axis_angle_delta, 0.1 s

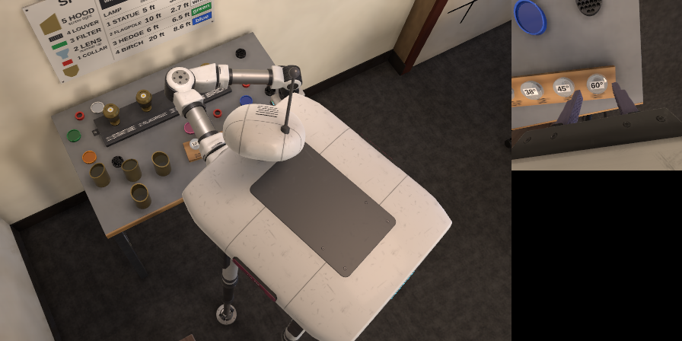R 384 -389 66, -1 1 -100, -32 -95 0, 55. Base. Camera -163 439 1719, 25 -32 -91, -72 -69 5

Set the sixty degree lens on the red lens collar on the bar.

position: 0.2 -0.2 -1.4
base: 0.0 0.0 0.0
